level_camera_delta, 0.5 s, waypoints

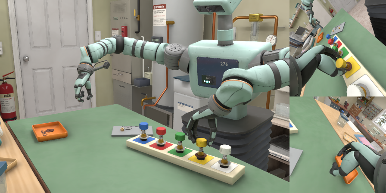R -230 283 1088, 16 98 -8, -43 0 -90, 14, tips 14 20 90, 14 58 92, 6 36 62. L 166 320 783, 1 100 0, 78 -1 -63, 32, tips 13 -17 104, 21 -62 106, 5 -62 105. Base. Camera 1263, 0 23 97, 100 0 0

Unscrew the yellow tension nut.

R499501500500500500501t500499500i500500500m500500500 L499500501500573501488t500495500i499508500m500506500 B500500500
